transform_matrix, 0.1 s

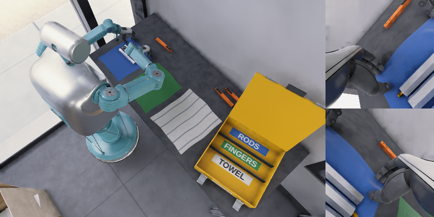R 539 -19 15, 0 0 -100, 100 -7 0, 32, tips 15 23 125, 21 69 126, 4 70 125. L 578 176 15, 1 0 -100, -95 31 -1, 33, tips 15 -22 125, 21 -70 125, 4 -70 125. Base. Camera -86 -770 1339, 27 28 -92, 64 -77 -4
right matrix: 0.074 0.997 0.001 0.539 0.997 -0.074 0.002 -0.019 0.002 0.001 -1.000 0.015; gripper: 0.032; thumb: 0.015 0.023 0.125; index: 0.021 0.069 0.126; middle: 0.004 0.070 0.125
left matrix: -0.311 -0.950 0.008 0.578 -0.951 0.311 0.001 0.176 -0.003 -0.008 -1.000 0.015; gripper: 0.033; thumb: 0.015 -0.022 0.125; index: 0.021 -0.070 0.125; middle: 0.004 -0.070 0.125
base: 0.000 0.000 0.000

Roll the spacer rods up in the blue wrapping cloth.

right matrix: 0.074 0.997 -0.002 0.535 0.997 -0.074 -0.001 -0.019 -0.001 -0.002 -1.000 0.012; gripper: 0.022; thumb: 0.015 0.028 0.125; index: 0.021 0.062 0.126; middle: 0.004 0.065 0.125
left matrix: -0.310 -0.951 0.007 0.575 -0.951 0.310 0.001 0.178 -0.003 -0.007 -1.000 0.012; gripper: 0.025; thumb: 0.015 -0.027 0.124; index: 0.021 -0.065 0.125; middle: 0.004 -0.065 0.125
